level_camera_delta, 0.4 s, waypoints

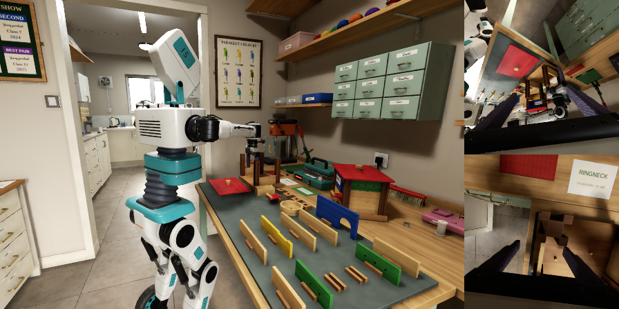R 136 391 1378, 0 100 0, 34 0 -94, 114. L -131 145 1418, 66 68 -31, 42 0 91, 128. Base. Camera 1240, 0 20 98, 100 0 0

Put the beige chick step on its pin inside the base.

R500470500500501499500 L499500500 B500500500
